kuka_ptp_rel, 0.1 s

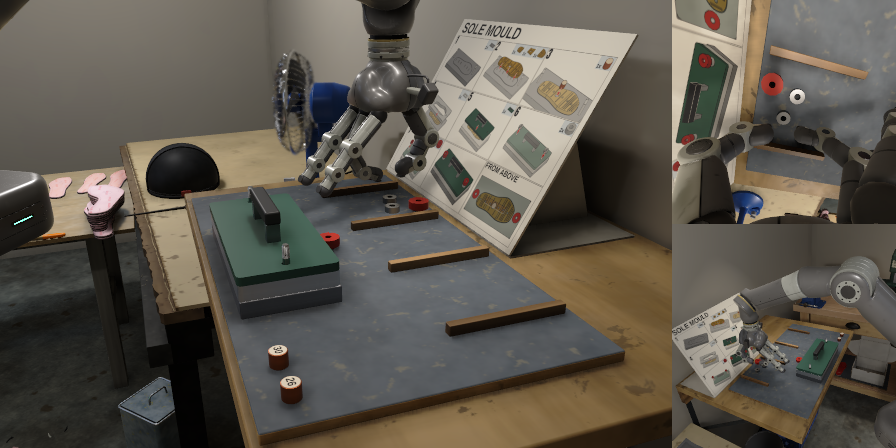R joints -45 42 -15 73 -11 78 140, 600 379 54, 0 0 -100, -69 -73 0, 24, tips 0 -25 157, 30 125 157, 0 23 160, -30 125 157. Torso joints 688. Base. Camera 821 -501 332, -31 88 -36, 95 32 -3

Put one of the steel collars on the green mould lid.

PTP_REL {A1 0.00, A2 0.29, A3 0.04, A4 0.23, A5 0.30, A6 -0.63, A7 0.18}
